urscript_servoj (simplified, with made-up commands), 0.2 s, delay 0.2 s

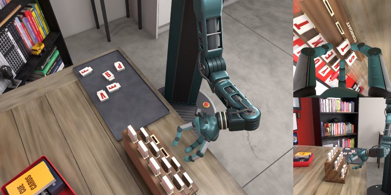R joints -23 26 76 -79 -110 -55, 568 -17 837, 48 -59 -65, 44 80 -40, 57, tips 0 -37 153, 31 18 152, -32 19 153. Torso joints 598. Base. Camera 920 -97 1587, -60 -9 -79, -13 99 -1
servoj([-0.4041, 0.4491, 1.3242, -1.3805, -1.9224, -0.9664])
rq_move(156)
set_thumb([0.000, -0.037, 0.153])
set_index([0.031, 0.018, 0.152])
set_middle([-0.032, 0.019, 0.153])
set_torso([0.598])
set_base([0.000, 0.000, 0.0000])

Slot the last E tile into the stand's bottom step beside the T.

servoj([-0.2470, 0.2769, 1.7736, -1.3886, -1.9322, -1.4432])
rq_move(148)
set_thumb([0.000, -0.039, 0.153])
set_index([0.033, 0.019, 0.153])
set_middle([-0.034, 0.019, 0.153])
set_base([0.000, 0.000, 0.0002])
